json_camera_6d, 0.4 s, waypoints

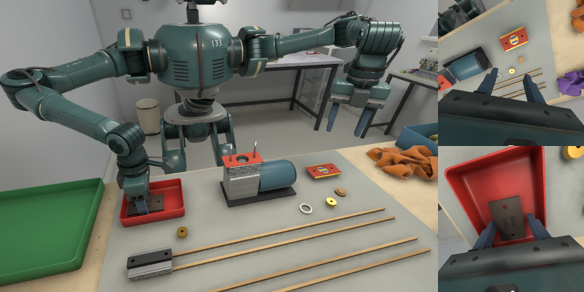R -202 157 576, 0 83 56, 22 55 -81, 66. L 323 -45 543, 0 83 56, 92 22 -32, 54. Base. Camera 1279, 0 -83 -56
{"right": {"position": [-0.202, 0.157, 0.576], "rotation": [0.976, -0.123, 0.179, 0.217, 0.547, -0.808], "gripper": 0.066}, "left": {"position": [0.323, -0.045, 0.543], "rotation": [0.388, -0.518, 0.762, 0.922, 0.217, -0.322], "gripper": 0.054}, "base": [0.000, 0.000, 0.000]}

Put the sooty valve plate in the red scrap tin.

{"right": {"position": [-0.203, 0.134, 0.562], "rotation": [0.976, -0.125, 0.179, 0.218, 0.553, -0.804], "gripper": 0.065}, "left": {"position": [0.323, -0.045, 0.542], "rotation": [0.758, -0.370, 0.537, 0.652, 0.432, -0.623], "gripper": 0.054}, "base": [0.000, 0.000, 0.000]}
